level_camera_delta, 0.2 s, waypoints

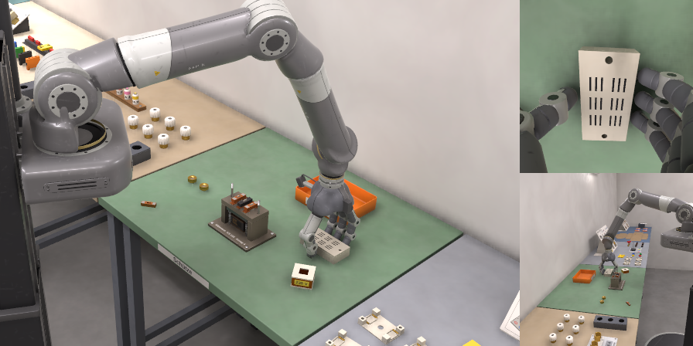R 210 1100 1488, 1 100 0, 73 -1 68, 69, tips 0 -47 176, 30 44 178, 0 45 178, -30 44 178. Base. Camera 1123, 2 52 85, 100 -4 0

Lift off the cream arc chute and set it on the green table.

R500500500500500500506t500499500i500502500m500505500r500501500
